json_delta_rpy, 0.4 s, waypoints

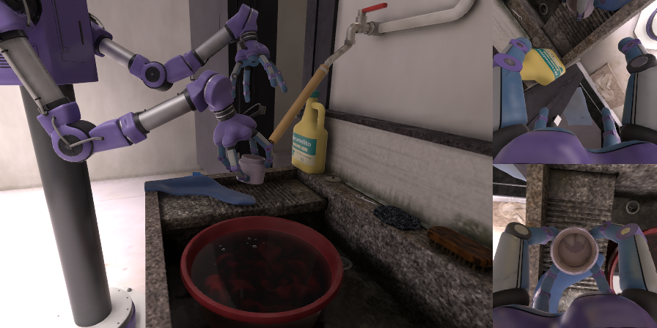R 661 -215 235, 41 13 -90, -41 -86 -31, 90, tips 0 -54 178, 54 0 178, 0 55 178, -55 0 178. L 724 14 453, 16 -28 -95, -94 -32 -7, 195, tips 0 110 179, 110 0 179, 0 -110 179, -110 0 179. Camera 533 -1066 519, 13 94 -31, 99 -13 0

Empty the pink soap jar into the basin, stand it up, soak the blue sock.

{"right": {"position": {"x": -54.6, "y": -42.9, "z": -5.0}, "rotation": {"roll": -2.9, "pitch": 9.5, "yaw": 14.9}, "grip": 0.39, "thumb": {"thumb_x": 0.0, "thumb_y": 11.3, "thumb_z": -3.2}, "index": {"index_x": -16.3, "index_y": 0.0, "index_z": -4.3}, "middle": {"middle_x": 0.0, "middle_y": -17.4, "middle_z": -4.5}, "ring": {"ring_x": 17.0, "ring_y": -0.2, "ring_z": -4.5}}, "left": {"position": {"x": -0.1, "y": -0.1, "z": -0.1}, "rotation": {"roll": 0.1, "pitch": 0.0, "yaw": 0.0}}}
